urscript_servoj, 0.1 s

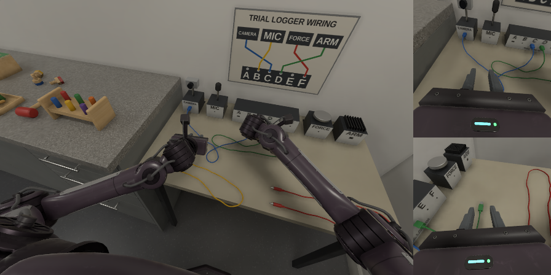R joints 50 10 -56 72 -19 -114 -61, 618 -148 89, 32 -74 -59, -92 -40 0, 36. L joints 15 50 -43 127 15 -70 -128, 539 194 119, 83 10 -55, 12 -99 0, 29. Torso joints 685. Base. Head 17 47. Camera 131 25 595, 65 20 -74, 30 -95 0
servoj([0.8784, 0.1697, -0.9853, 1.2512, -0.3296, -1.9970, -1.0607]) # right
rq_move(172) # right
servoj([0.2535, 0.8730, -0.7459, 2.2197, 0.2534, -1.2264, -2.2292]) # left
rq_move(188) # left
set_torso([0.685])
set_base([0.000, 0.000, 0.0000])
set_head([0.3036, 0.8234])

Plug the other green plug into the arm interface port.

servoj([0.9359, 0.0593, -0.9964, 1.0232, -0.2671, -1.9822, -1.0081]) # right
rq_move(183) # right
servoj([0.2535, 0.8736, -0.7464, 2.2206, 0.2538, -1.2260, -2.2291]) # left
set_head([0.3016, 0.8237])
